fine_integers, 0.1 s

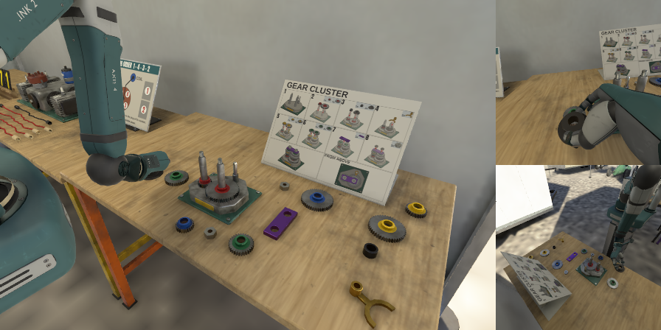R 418 249 99, 17 71 -69, 97 -24 -1, 25, tips 14 19 124, 15 74 125, 6 44 63. Base. Camera 105 -408 529, 63 57 -53, 66 -75 -2
41791,24928,9926,-19779,-15376,-8493,2476,1447,1919,12400,1489,7390,12530,614,4399,6312,0,0,0

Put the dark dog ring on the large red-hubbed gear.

44311,21434,13513,-20674,-14594,-8942,1031,1744,3819,12000,1729,5450,12103,614,4548,6271,-1,-1,0
